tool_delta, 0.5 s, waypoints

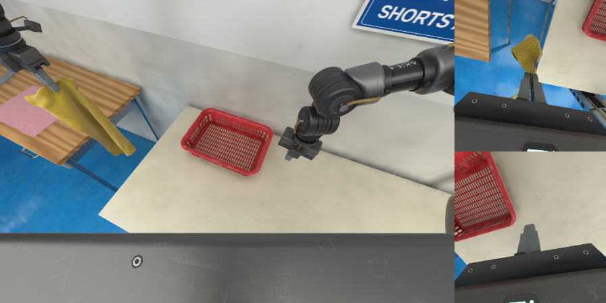R 218 525 308, -1 100 9, 87 6 -49, 0. L -548 350 459, 0 100 0, 91 0 -41, 4. Base. Head 0 58. Camera 1598, 0 85 53, 100 0 0

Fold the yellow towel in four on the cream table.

R500500500 L501499511500500500496 B500500500
